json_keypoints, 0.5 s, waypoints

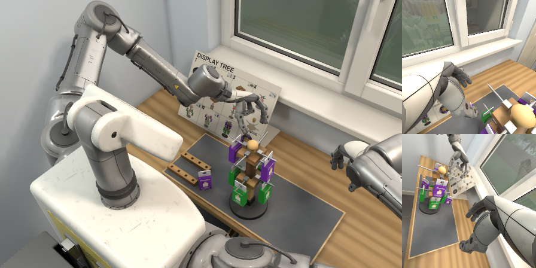R 569 -244 352, 0 0 -100, 64 77 0, 60, tips 12 12 134, 26 89 136, 7 89 136, -11 43 71. L 630 81 304, -12 -48 -87, -97 23 1, 60, tips 12 -13 134, 25 -89 135, 7 -89 135, -11 -44 71. Base. Camera -141 -380 1192, 51 47 -72, 63 -77 -5
{"right": {"points": [569.1, -243.9, 472.3, 543.5, -275.2, 352.4, 595.2, -213.5, 352.3], "thumb": [12.3, 12.4, 133.8], "index": [26.0, 89.3, 135.6], "middle": [6.7, 88.8, 135.7], "ring": [-10.7, 43.2, 71.2]}, "left": {"points": [644.9, 138.9, 407.8, 591.2, 90.1, 304.1, 669.3, 71.9, 303.2], "thumb": [12.3, -12.5, 134.1], "index": [25.4, -88.8, 134.9], "middle": [6.5, -89.0, 135.1], "ring": [-10.8, -43.9, 70.7]}, "base": [0.0, 0.0, 0.000]}

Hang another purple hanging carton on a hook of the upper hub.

{"right": {"points": [567.6, -243.4, 473.1, 542.0, -274.9, 353.2, 593.9, -212.9, 353.1], "thumb": [12.4, 12.0, 133.7], "index": [26.0, 88.9, 135.6], "middle": [6.6, 88.3, 135.7], "ring": [-10.7, 43.4, 70.8]}, "left": {"points": [687.4, 121.6, 215.2, 631.4, 77.1, 110.7, 707.9, 52.4, 111.2], "thumb": [12.2, -12.6, 134.1], "middle": [6.6, -88.8, 135.1], "ring": [-10.8, -43.9, 70.8]}, "base": [0.0, 0.1, 0.000]}
